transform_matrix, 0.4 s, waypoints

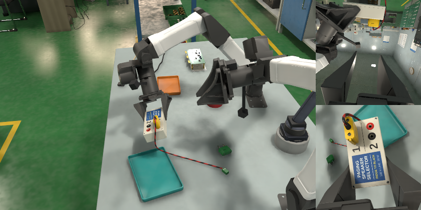R 442 -4 105, -24 63 -74, 96 6 -26, 65. L 301 31 210, 98 3 -20, 0 99 12, 48. Camera 351 730 701, 9 -80 -59, -100 -6 -6
right matrix: 0.118 0.963 -0.243 0.442 0.777 0.063 0.627 -0.004 0.619 -0.263 -0.740 0.105; gripper: 0.065
left matrix: -0.199 -0.003 0.980 0.301 0.120 0.992 0.028 0.031 -0.973 0.123 -0.197 0.210; gripper: 0.048

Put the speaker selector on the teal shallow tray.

right matrix: -0.140 0.969 -0.204 0.458 0.794 0.233 0.562 0.065 0.592 -0.083 -0.802 0.085; gripper: 0.055
left matrix: -0.201 -0.009 0.980 0.288 0.128 0.991 0.036 0.040 -0.971 0.133 -0.198 0.211
